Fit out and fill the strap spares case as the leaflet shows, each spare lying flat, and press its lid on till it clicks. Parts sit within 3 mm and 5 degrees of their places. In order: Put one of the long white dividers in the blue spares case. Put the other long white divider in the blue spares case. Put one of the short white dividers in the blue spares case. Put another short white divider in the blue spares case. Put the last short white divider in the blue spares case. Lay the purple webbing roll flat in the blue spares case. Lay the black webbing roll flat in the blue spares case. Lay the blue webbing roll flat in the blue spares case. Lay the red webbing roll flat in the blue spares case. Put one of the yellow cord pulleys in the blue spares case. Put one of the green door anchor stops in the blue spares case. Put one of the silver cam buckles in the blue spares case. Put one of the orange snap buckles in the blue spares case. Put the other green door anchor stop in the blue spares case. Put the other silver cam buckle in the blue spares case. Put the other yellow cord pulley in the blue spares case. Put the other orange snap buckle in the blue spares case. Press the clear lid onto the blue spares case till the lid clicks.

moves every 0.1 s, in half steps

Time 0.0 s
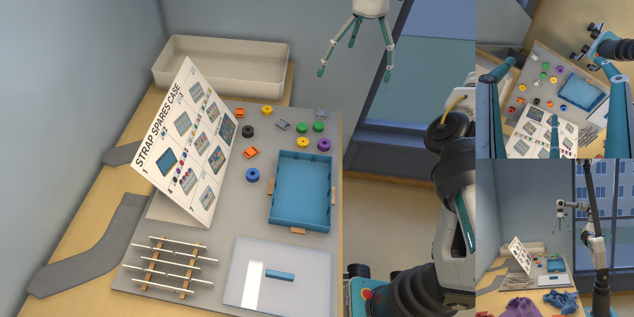C552 R573628427500600500482500402175t500404700i583548700m417548700e661574424

R502498496
hold
R502500496
R500502497498498501500
R500506497497498502500e499522520
R499510496494496502500e501532529
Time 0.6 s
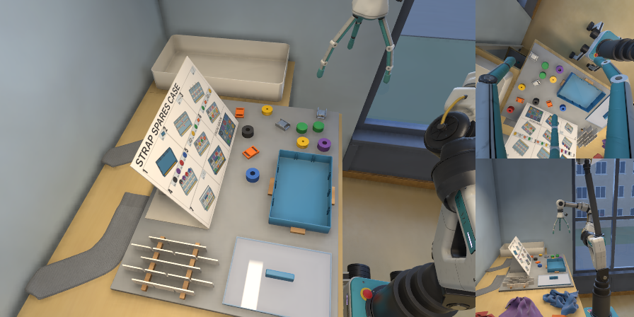C552 R573629427500600499482499402175t500404700i583548700m417548700e661575425

R500516493491494501500e498542536
R499522491488492504500e497550541
R495526489486492505500e496558547
R494528487486490505500e492566552
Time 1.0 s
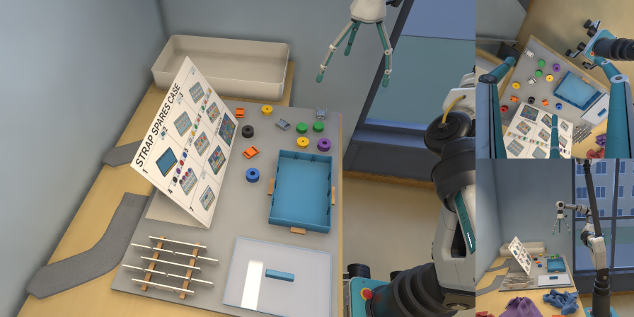C552 R573633425498600492486492401175t500404700i583548700m417548700e661581431

R490532482485488506500e486576556
R487534478483486504500e480582558
R484536474482484505500e472590561
R479538471482480505500e465594561
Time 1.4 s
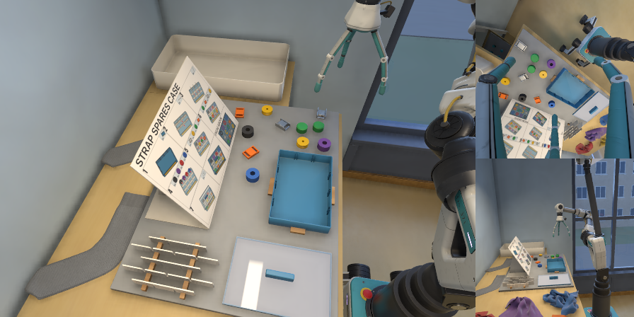C552 R570638422496598483494483402175t500404700i583548700m417548700e658593439

R475538464480478507500e455600561
R472538456480474507500e444604559
R467536450483472507500e433608557
R463534443483470507500e422608552
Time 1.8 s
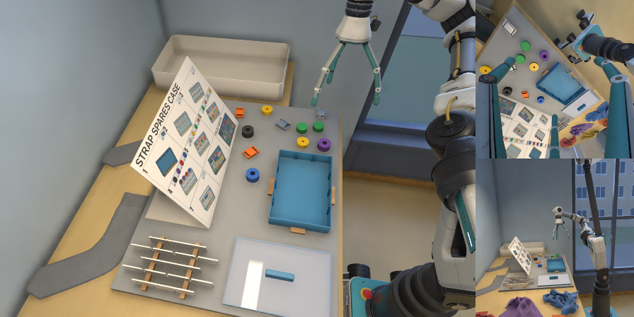C552 R565645415495596472509473404175t500404700i583548700m417548700e650609449

R460530435484468509500e412604545
R456526431486466508500e396602539
R453520423487464509500
R450516418489462508500e377586523
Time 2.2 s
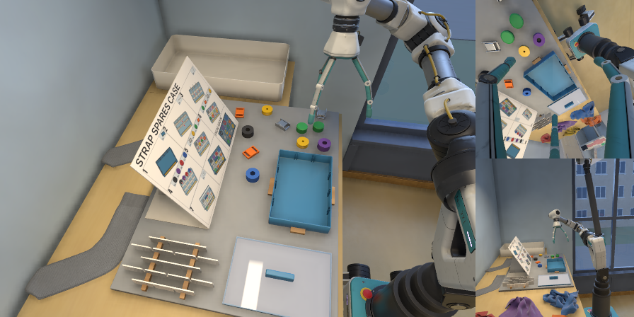C552 R559649404497593464528466410175t500404700i583548700m417548700e634626456

R445510414489466508500
R436504413490470507500
R425500414490478502500e357554491
R412498410490488500500e351542480
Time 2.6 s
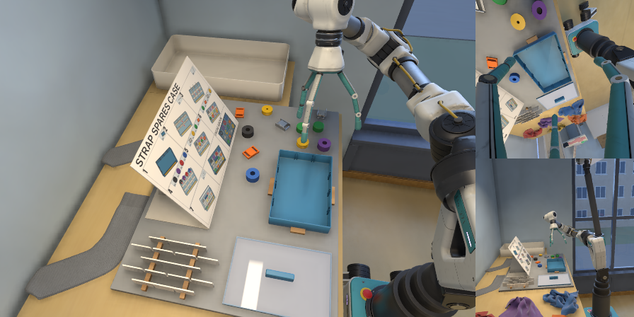C552 R548650391501591458542462418175t500404700i583548700m417548700e610638457

R398494408491498494500e349528469
R391492403492506489500e345516457
R384490398496514483500e344502445
R381490390499518481500e350488436
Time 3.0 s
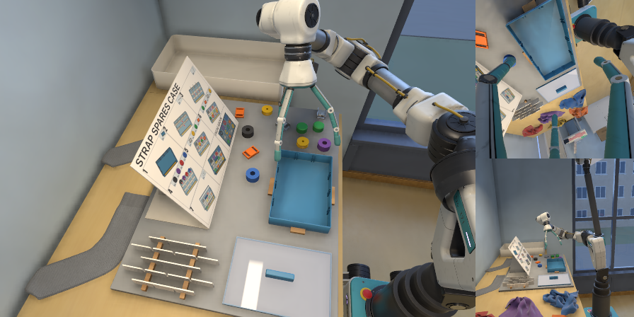C552 R531649376505589455537456418175t500404700i583548700m417548700e584641451

R384492383506522481500e356474427
R389492380511524480500e363462420
R398492376516524484500e373454413
R408494376520526486500e384446408
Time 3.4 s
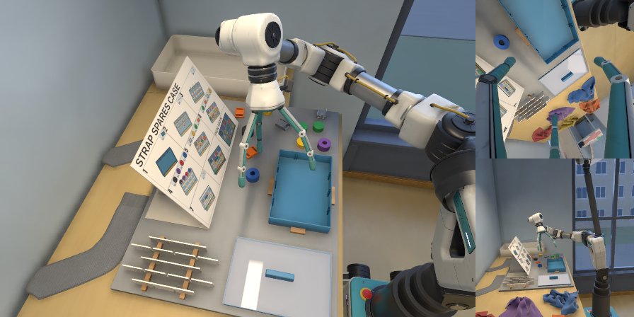C552 R513649357510591459521457412175t500404700i583548700m417548700e561636438

R418494377524526488500e396440404
R428496380526526492500e409436402
R435498387527526493500e421434401
R443500394528526498500e431434402
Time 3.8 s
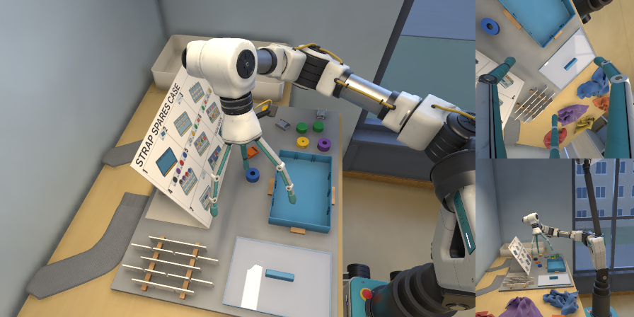C552 R501649340511595470506470405175t500404700i583548700m417548700e544626422

R450500401529526499500e442436404
R457500411528524502500e453440408
R463500419528524505500e461444413
R467500428525522507500e471446420
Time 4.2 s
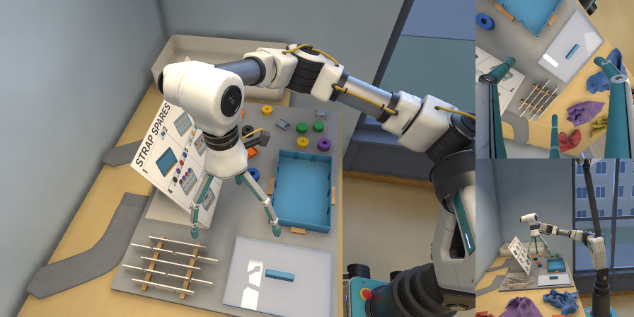C552 R494649327508598484494485401175t500404700i583548700m417548700e535615406

R471500437523520508500e478450427
R475500447520518508500
R481498455517516507500
R485500464515514507500
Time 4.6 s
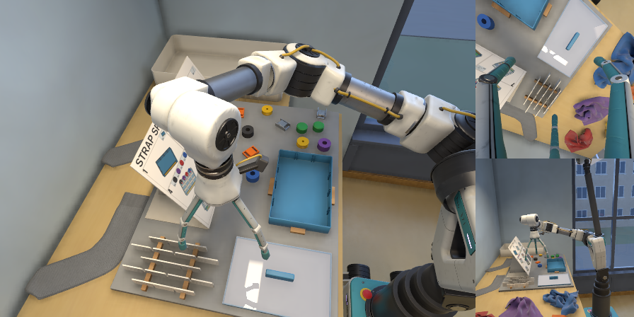C552 R489650319503600495484495401175t500404700i583548700m417548700e532608395

R488498472512510506500
R492498479509508506500
hold
R499498491
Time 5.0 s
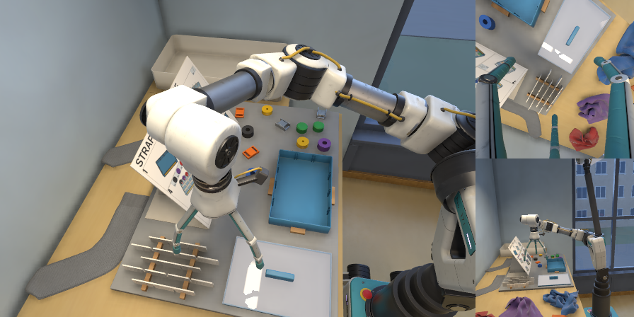C552 R487650317500600499480500402175t500404700i583548700m417548700e531605389

hold
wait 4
R504496495
hold
hold
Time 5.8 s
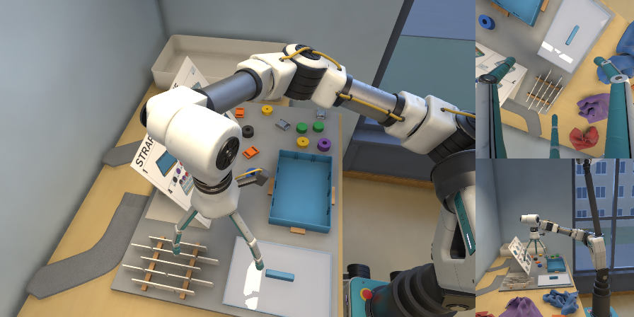C552 R487650316500600500480500402175t500404700i583548700m417548700e531605389

hold
R499500498e501496502
R488512501t500506500i495497500m505497500e502490499
R472528505t500512500i490494500m510494500e503490500
R450548508t500512500i490494500m510494500e502490496
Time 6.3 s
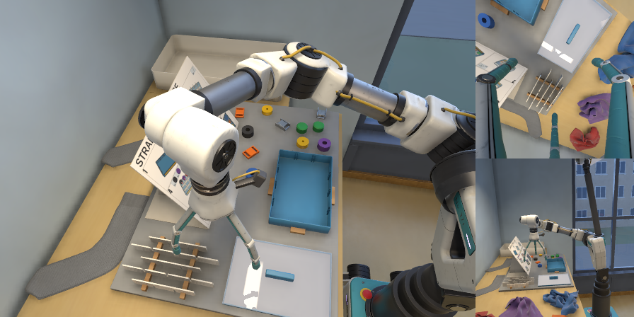C552 R486651317500600500480500402165t500411700i577544700m423544700e531603389

R432566514501500502500t500511500i491495500m509495500e495504489
R418580516t500511500i490495500m510495500e487520482
R415588515t500511500i490495500m509495500e481538477
R415594515t500511500i491495500m509495500e476552473
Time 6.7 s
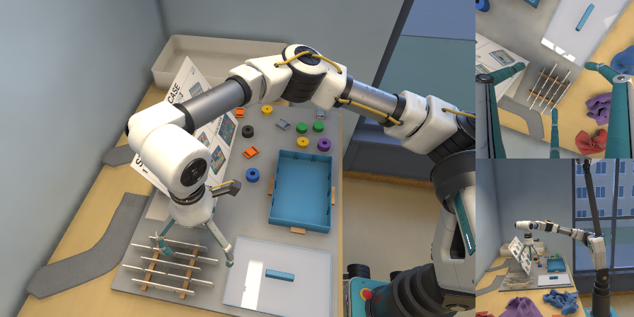C552 R474663319500600500480500402135t500426700i564537700m436537700e530605387

R418594516t500511500i491494500m509494500
R423594515501500502500t500511500i491494500m509494500
R430590515t500511500i490494500m510494500
R444574510t500511500i490494500m510495500
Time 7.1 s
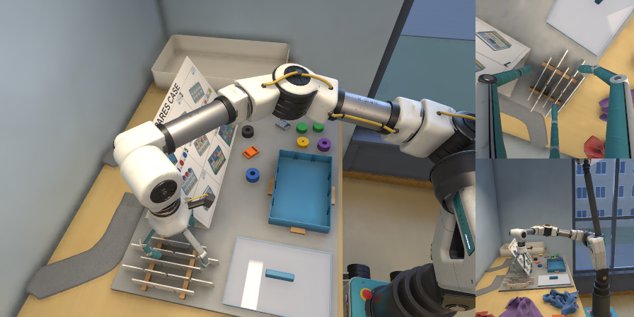C552 R461678322501600500480500402107t500441700i552530700m447530700e526614382

R461558508t500511500i490494500m510495500
R478534503t500512500i490494500m510494500
Rt500512500i490494500m510494500
Rt500512500i490494500m510494500
